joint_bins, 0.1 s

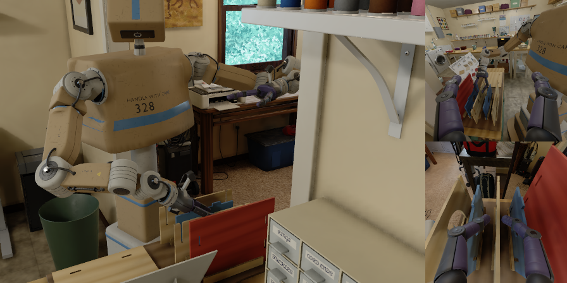R joints 35 38 -33 93 -62 -3 132, 451 -136 153, 29 76 -58, 94 -35 0, 20, tips 0 -18 146, 0 18 147. L joints 63 42 -32 88 -79 49 133, 376 133 430, -22 -97 -13, -97 23 -5, 126, tips 0 75 146, 0 -74 147. Torso joints 590. Base. Camera 1144 -951 777, -60 72 -35, 77 64 0

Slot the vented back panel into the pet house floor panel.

128 128 128 128 128 128 128 20 128 128 128 128 128 128 128 128 128 128 128 128 128 255 128 128 128 128 128 128 128 128 128 128
